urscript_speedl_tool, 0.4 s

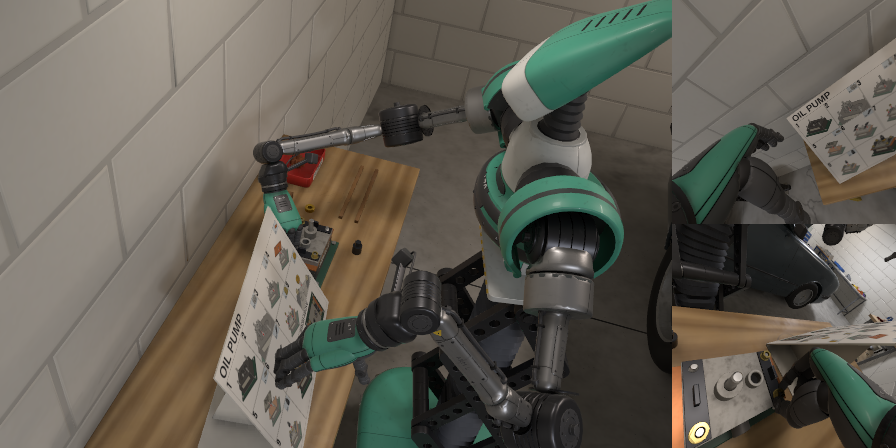R 0 1046 1076, 0 100 0, 44 -1 -90, 0, tips 14 36 123, 16 59 124, 7 43 70, -10 40 62, -22 40 56. L 67 790 553, 0 100 0, 100 0 -9, 96, tips 15 12 123, 21 -106 124, 4 -106 125, -13 -107 122, -28 -104 102. Base. Camera 1132, 7 67 74, 99 -11 0

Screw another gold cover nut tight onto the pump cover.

speedl(in_tool([-0.001, 0.001, 0.001, 0.00, -0.01, 1.37]), a=5) # right
rq_move(255) # right
set_thumb([0.002, 0.005, -0.001]) # right
set_index([0.000, -0.001, 0.001]) # right
set_middle([0.000, 0.001, -0.006]) # right
set_ring([0.000, 0.000, -0.006]) # right
set_little([0.003, 0.002, -0.007]) # right
speedl(in_tool([0.000, 0.000, 0.000, 0.00, 0.00, 0.00]), a=5) # left
rq_move(0) # left
set_thumb([0.000, 0.000, 0.000]) # left
set_index([0.000, 0.000, 0.000]) # left
set_middle([0.000, 0.000, 0.000]) # left
set_ring([0.000, 0.000, 0.000]) # left
set_little([0.000, 0.000, 0.000]) # left
set_base([0.000, 0.000, 0.000])
